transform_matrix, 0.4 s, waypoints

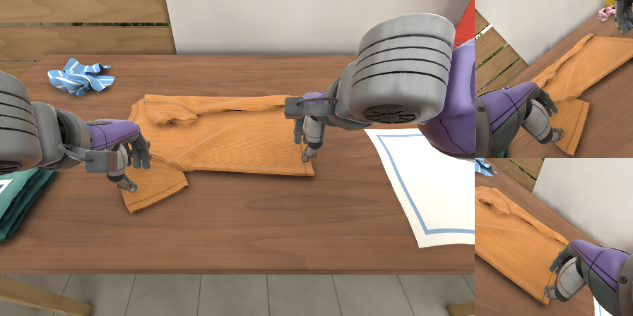R 493 -122 58, 0 0 -100, 100 -1 0, 30, tips 15 24 124, 21 69 126, 4 69 125, -13 70 122. L 442 172 45, 0 0 -100, -100 9 0, 32, tips 15 -23 124, 21 -70 125, 4 -70 125, -13 -71 122. Base. Head 0 49. Camera 209 0 349, 66 0 -75, 0 -100 0
right matrix: 0.005 1.000 0.003 0.493 1.000 -0.005 0.000 -0.122 0.000 0.003 -1.000 0.058; gripper: 0.030; thumb: 0.015 0.024 0.124; index: 0.021 0.069 0.126; middle: 0.004 0.069 0.125; ring: -0.013 0.070 0.122
left matrix: -0.091 -0.996 0.001 0.442 -0.996 0.091 0.002 0.172 -0.002 -0.001 -1.000 0.045; gripper: 0.032; thumb: 0.015 -0.023 0.124; index: 0.021 -0.070 0.125; middle: 0.004 -0.070 0.125; ring: -0.013 -0.071 0.122
base: 0.000 0.000 0.000
head: -0.001 0.851

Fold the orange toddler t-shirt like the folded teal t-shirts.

right matrix: 0.005 1.000 0.003 0.493 1.000 -0.005 0.000 -0.123 0.000 0.003 -1.000 0.054; gripper: 0.028; thumb: 0.015 0.025 0.124; index: 0.021 0.068 0.125; middle: 0.004 0.068 0.125; ring: -0.013 0.069 0.122
left matrix: -0.118 -0.993 -0.001 0.442 -0.993 0.118 0.002 0.174 -0.001 0.001 -1.000 0.044; middle: 0.004 -0.071 0.125
